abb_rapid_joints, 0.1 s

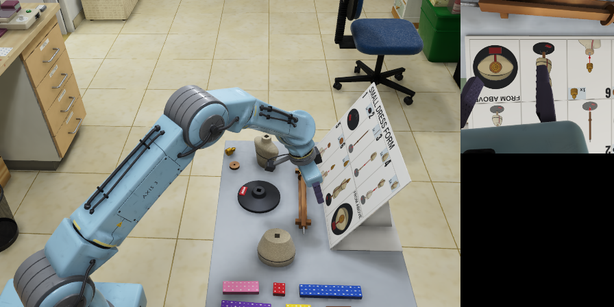R joints 47 53 0 76 -25 44 26, 500 -509 132, 6 -28 -96, 96 27 -1, 72. Torso joints 540. Base. Camera -355 -374 971, 75 7 -66, 7 -100 -3
MoveAbsJ [46.5,52.7,-0.4,75.6,-24.7,43.9,25.8], vmax, fine, tool0;
g_MoveTo 72.0;
Set_torso [540.1];
Set_base [0.0,0.0,0.0];

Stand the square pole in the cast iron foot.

MoveAbsJ [49.3,54.0,5.4,74.8,-26.2,39.8,14.6], vmax, fine, tool0;
